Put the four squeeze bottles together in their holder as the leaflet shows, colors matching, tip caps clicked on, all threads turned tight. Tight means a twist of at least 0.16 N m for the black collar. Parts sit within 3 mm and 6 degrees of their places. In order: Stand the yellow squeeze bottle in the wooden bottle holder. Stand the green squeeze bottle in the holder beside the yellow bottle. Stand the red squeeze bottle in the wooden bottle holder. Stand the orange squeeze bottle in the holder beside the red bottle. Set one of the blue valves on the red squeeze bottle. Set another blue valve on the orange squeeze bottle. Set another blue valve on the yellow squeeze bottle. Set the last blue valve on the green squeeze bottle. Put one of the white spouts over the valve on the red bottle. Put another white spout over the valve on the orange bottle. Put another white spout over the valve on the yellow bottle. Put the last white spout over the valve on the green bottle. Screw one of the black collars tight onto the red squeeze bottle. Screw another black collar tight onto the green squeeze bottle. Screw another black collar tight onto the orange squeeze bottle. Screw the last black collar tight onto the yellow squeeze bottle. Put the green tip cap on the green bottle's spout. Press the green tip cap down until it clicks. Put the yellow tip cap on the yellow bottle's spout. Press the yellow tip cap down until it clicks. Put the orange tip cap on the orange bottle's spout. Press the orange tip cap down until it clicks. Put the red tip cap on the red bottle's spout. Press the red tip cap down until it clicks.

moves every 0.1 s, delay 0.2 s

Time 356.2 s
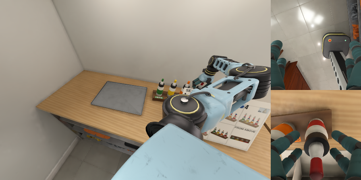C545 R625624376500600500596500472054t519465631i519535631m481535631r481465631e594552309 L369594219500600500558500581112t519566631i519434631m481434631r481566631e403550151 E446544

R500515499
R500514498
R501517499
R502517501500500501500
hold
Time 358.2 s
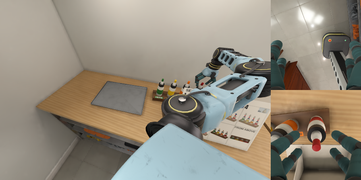C545 R625605376500600501596500472054t519465631i519535631m481535631r481465631e594545306 L369594219500600500558500581112t519566631i519434631m481434631r481566631e403550152 E446544

R500455499
R500468498
R500483498
hold
hold
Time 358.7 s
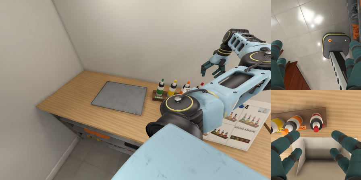C545 R625588376500600501596501472054t519465631i519535631m481535631r481465631e592539307 L369594219500600500558500581112t519566631i519434631m481434631r481566631e403550152 E446544

hold
R500499499
hold
hold
hold
hold
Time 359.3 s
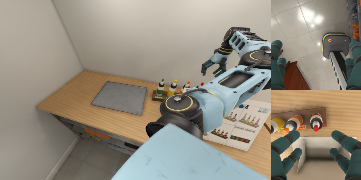C545 R625587376499600500596501472054t519465631i519535631m481535631r481465631e592539307 L369593219500600500558500581112t519566631i519434631m481434631r481566631e403550151 E446544

hold
hold
hold
hold
hold
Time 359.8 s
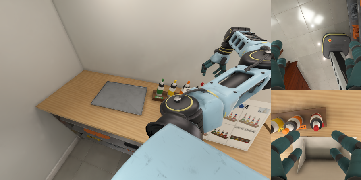C545 R625587376499600500596501472054t519465631i519535631m481535631r481465631e592539307 L369593219500600500558500581112t519566631i519434631m481434631r481566631e403550151 E446544

hold
hold
hold
hold
hold
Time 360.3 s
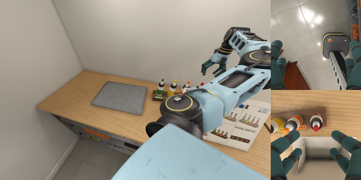C545 R625587376499600500596501472054t519465631i519535631m481535631r481465631e592539307 L369594219500600500558500581112t519566631i519434631m481434631r481566631e403550151 E446544

done
